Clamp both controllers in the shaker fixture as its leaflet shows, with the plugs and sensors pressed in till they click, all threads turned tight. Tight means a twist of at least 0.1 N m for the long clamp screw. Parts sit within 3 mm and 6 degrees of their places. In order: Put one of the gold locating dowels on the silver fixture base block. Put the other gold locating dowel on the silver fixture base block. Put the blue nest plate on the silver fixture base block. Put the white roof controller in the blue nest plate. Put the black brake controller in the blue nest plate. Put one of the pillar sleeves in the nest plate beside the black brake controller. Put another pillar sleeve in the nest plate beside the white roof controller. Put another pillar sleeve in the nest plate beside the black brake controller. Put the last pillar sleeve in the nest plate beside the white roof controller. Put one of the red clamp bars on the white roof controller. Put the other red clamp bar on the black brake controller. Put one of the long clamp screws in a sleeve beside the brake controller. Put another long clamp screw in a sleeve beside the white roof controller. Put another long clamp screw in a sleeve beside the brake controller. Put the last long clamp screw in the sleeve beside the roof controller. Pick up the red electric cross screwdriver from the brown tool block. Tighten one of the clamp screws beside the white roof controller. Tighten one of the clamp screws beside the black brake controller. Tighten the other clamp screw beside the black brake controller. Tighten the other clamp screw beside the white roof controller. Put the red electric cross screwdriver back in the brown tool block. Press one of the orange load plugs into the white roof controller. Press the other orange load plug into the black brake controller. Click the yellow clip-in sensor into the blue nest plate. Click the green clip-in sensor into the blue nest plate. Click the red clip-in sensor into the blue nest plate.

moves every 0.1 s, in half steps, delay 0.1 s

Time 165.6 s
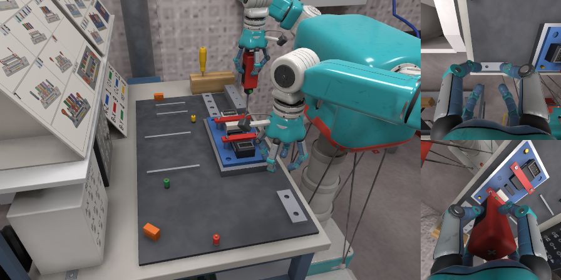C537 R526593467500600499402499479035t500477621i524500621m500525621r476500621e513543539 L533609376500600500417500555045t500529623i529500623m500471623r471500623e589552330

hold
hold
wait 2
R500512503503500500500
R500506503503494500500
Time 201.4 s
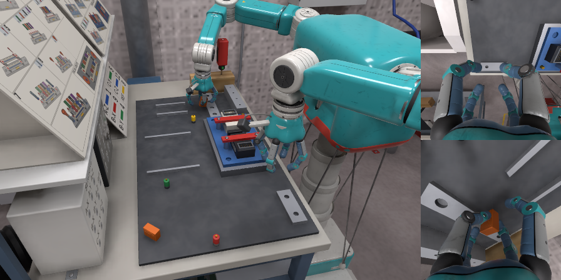C537 R487647513496598517477482596014t500491622i539500623m500518626r461500623e512571569 L533609376500600500417500555045t500529623i529500623m500471623r471500623e589552330

R511492502
R508492501
R510494503
R511496502
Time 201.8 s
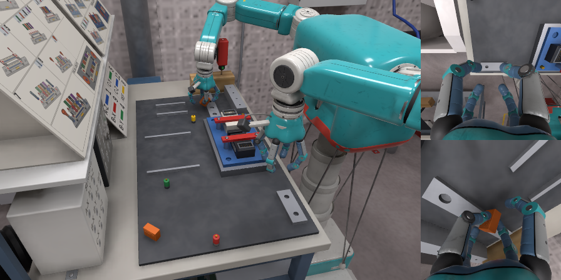C537 R489646513496598517477482596014t500492622i539500623m500519626r461500623e513570570 L533609376500600500417500555045t500529623i529500623m500471623r471500623e589552330

R511496502
R510496503
R510496503
R511498502
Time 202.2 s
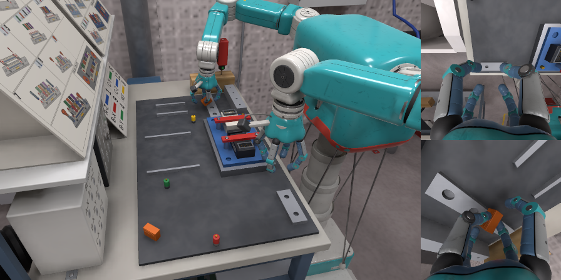C537 R491645513496598517477482596013t500492622i539500623m500518626r461500623e513570571 L533609376500600500417500555045t500529623i529500623m500471623r471500623e589552330

R511500502
R510500503
R508500501
R508500501
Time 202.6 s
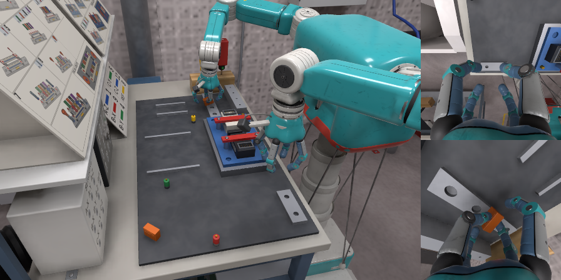C537 R493645514496598517477482596011t500493621i539500623m500517626r461500623e513570571 L533609376500600500417500555045t500529623i529500623m500471623r471500623e589552330

R506500501
R504500502
hold
hold
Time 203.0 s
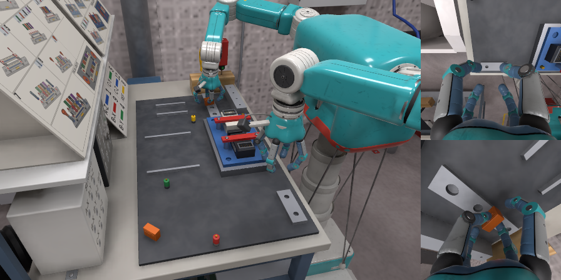C537 R494646514496598517477482596013t500492621i539500623m500519626r461500623e514570572 L533609376500600500417500555045t500529623i529500623m500471623r471500623e589552330

hold
Rt500495499i496500500m500504500r505500500
hold
Rt500495499r504500500
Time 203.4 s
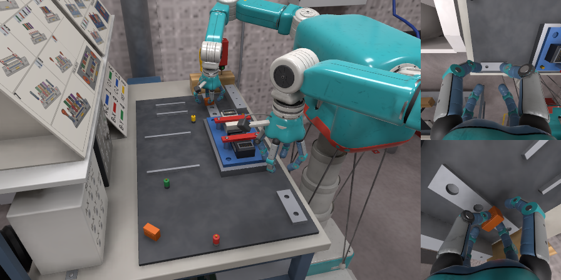C537 R494646514496598517477482596017t500490621i538500623m500520626r462500623e514570572 L533609376500600500417500555045t500529623i529500623m500471623r471500623e589552330

Rt500495499m500504500
Rt500493501
Rt500491502m500504500
Rt500489503
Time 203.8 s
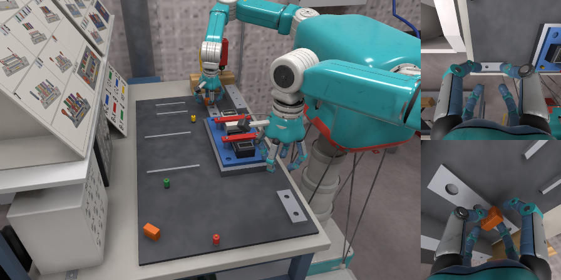C537 R494646514496598517477482596026t500484620i536500624m500524626r465500623e514570572 L533609376500600500417500555045t500529623i529500623m500471623r471500623e589552330

Rm500504500
Rm500503499
Rm500503499
hold
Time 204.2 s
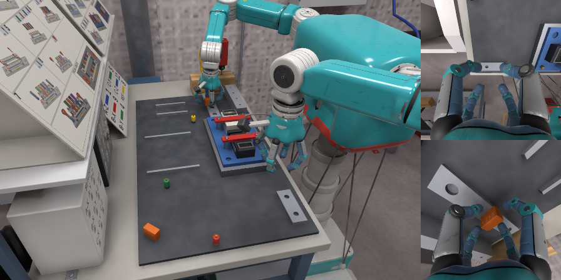C537 R494646514496598517477482596041t500474623i536500624m500528625r465500623e514570572 L533609376500600500417500555045t500529623i529500623m500471623r471500623e589552330

Rm500500499
hold
R502498503494500499500m500499499
R504496505489500498500m500499499
R503496508483500497500m500499499
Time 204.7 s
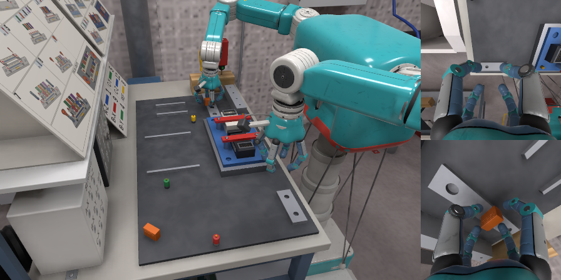C537 R494646514496599516477484596041t500474623i536500624m500528624r465500623e514570573 L533609376500600500417500555045t500529623i529500623m500471623r471500623e589552330

R503498508482502496500m500499499
R502498506483502497500
R501498504486500498500
R502498503
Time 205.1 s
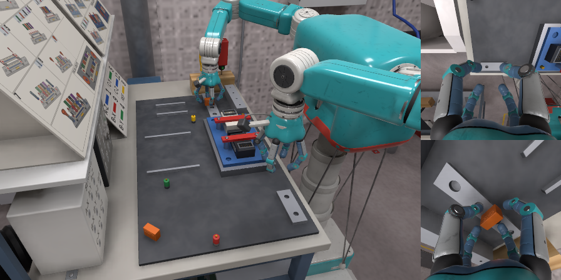C537 R494646515499600502478498597040t500474623i536500624m500526623r465500623e518570579 L533609376500600500417500555045t500529623i529500623m500471623r471500623e589552330

hold
hold
hold
Rt500504500i495500500m500496500r505500500
Rt500512500i487500500m500488500r512500500
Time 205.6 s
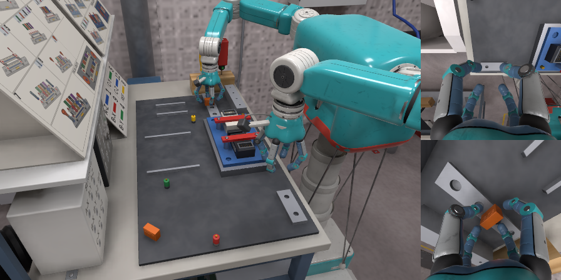C537 R494646516499600500478500597039t500474623i535500624m500526623r465500623e519571581 L533609376500600500417500555045t500529623i529500623m500471623r471500623e589552330

Rt500512500i487500500m500488500r512500500
Ri487500500m500489500r513500500
Rt500505500i486500500r513500500
Rt500504498i493500497m500495497r506500497
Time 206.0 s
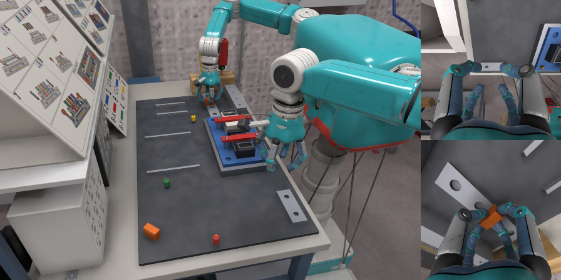C537 R494646516499600500478500597018t500485623i524500624m500516624r475500624e519571581 L533609376500600500417500555045t500529623i529500623m500471623r471500623e589552330

Rt500516490i475500485m500477484r525500485
Rt500527479i460500468m500463467r540500469
R502494499t500530475i456500461m500460461r544500462
R503474498t500529475i456500461m500460460r544500462
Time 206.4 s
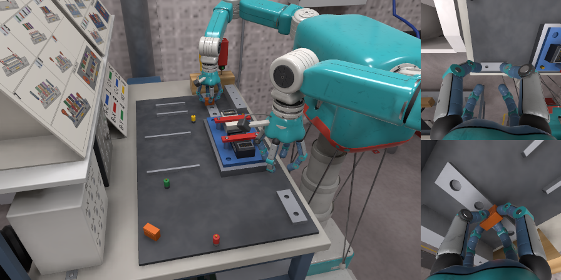C537 R494646516499600500478500597011t500488622i522500623m500513622r477500623e519571581 L533609376500600500417500555045t500529623i529500623m500471623r471500623e589552330

R506454488t500529475i456500461r544500461
R518452460
R532458432500502500500
R537460418e468482439
